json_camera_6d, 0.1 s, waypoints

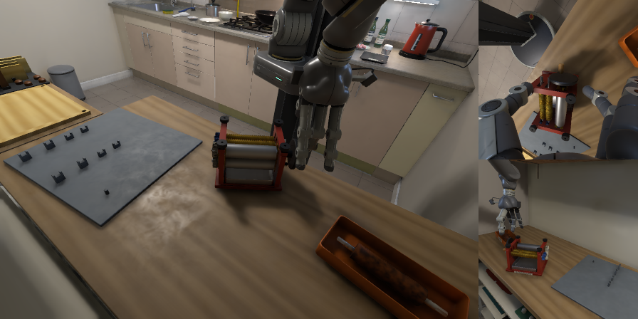R 160 -80 555, -6 60 80, -2 80 -60, 96, tips 0 -61 176, 30 123 159, 0 58 178, -30 123 159. Base. Camera 480, 7 -76 -65
{"arm": {"position": [0.160, -0.080, 0.555], "rotation": [0.998, 0.053, 0.039, -0.019, 0.798, -0.602], "gripper": 0.096, "thumb": [0.000, -0.061, 0.176], "index": [0.030, 0.123, 0.159], "middle": [0.000, 0.058, 0.178], "ring": [-0.030, 0.123, 0.159]}, "base": [0.000, 0.000, 0.000]}

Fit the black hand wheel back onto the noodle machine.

{"arm": {"position": [0.178, -0.126, 0.549], "rotation": [0.998, 0.053, 0.040, -0.017, 0.785, -0.619], "gripper": 0.097, "thumb": [0.000, -0.061, 0.176], "index": [0.030, 0.125, 0.157], "middle": [0.000, 0.059, 0.178], "ring": [-0.030, 0.125, 0.157]}, "base": [0.001, 0.000, 0.000]}
